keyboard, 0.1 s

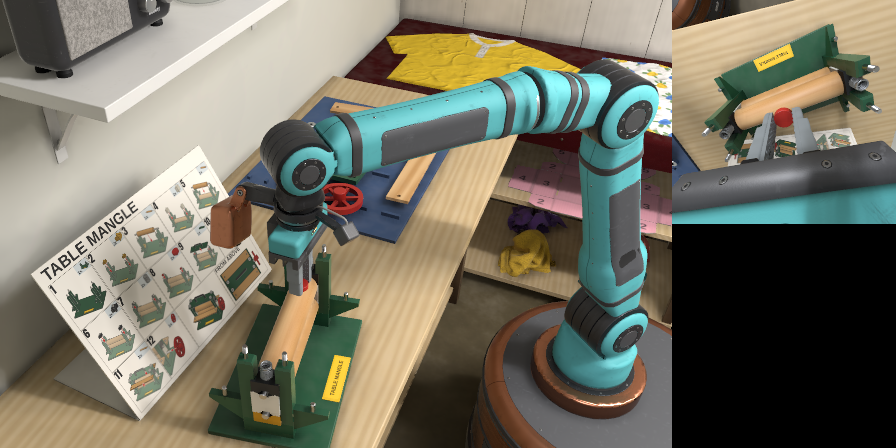R -48 702 765, 0 100 0, -37 0 -93, 22. Base. Camera 934, 1 61 79, 100 -1 0

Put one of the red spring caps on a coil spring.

> a9 f3 s22 q1 x11
